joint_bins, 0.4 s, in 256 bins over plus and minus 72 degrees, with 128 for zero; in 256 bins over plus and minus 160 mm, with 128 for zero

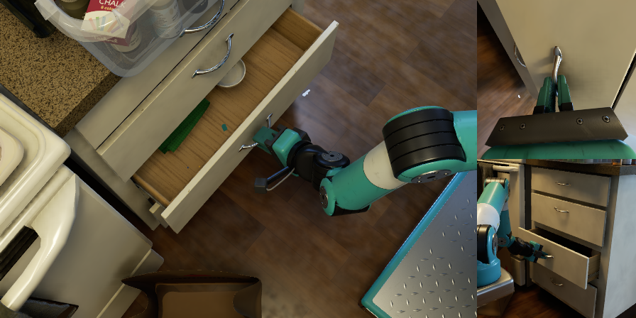R joints -50 69 102 49 -28 -32, 713 185 65, 87 0 -49, 49 1 87, 9. Torso joints 314. Camera 457 502 1171, 23 -21 -95, -76 -65 -4

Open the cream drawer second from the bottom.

109 128 149 143 131 159 0 128
